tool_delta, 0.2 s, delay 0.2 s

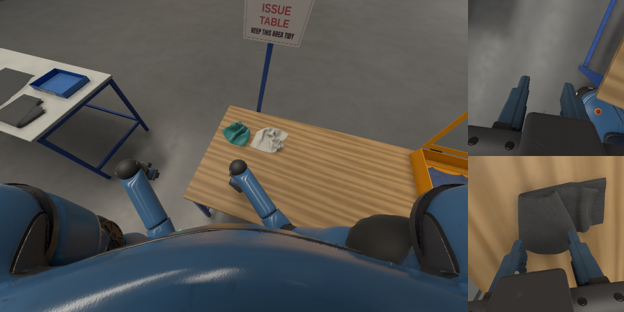R 30 815 313, 6 99 13, 42 -14 90, 55. L -403 705 305, -15 93 33, 97 21 -15, 42. Base. Head 0 60. Camera 898, 0 87 50, 100 0 0

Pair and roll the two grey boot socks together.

R507530531511501481485 L501500501 B500500500 E500499
